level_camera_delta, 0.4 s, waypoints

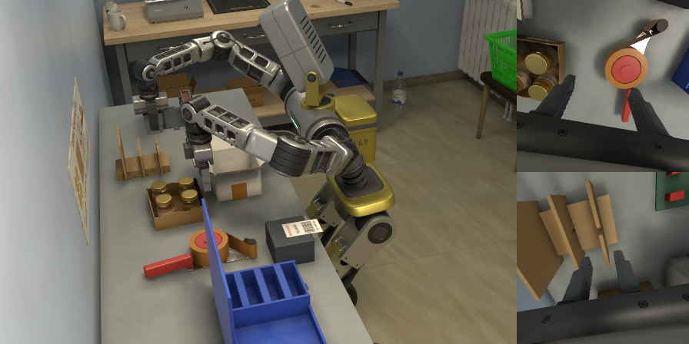R -400 939 1848, 0 100 0, 97 0 23, 30. L -196 885 1430, 0 100 0, 21 0 -98, 72. Base. Camera 1096, -3 52 85, 100 6 0

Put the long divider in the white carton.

R499579501500500500500 L500500500 B500500500
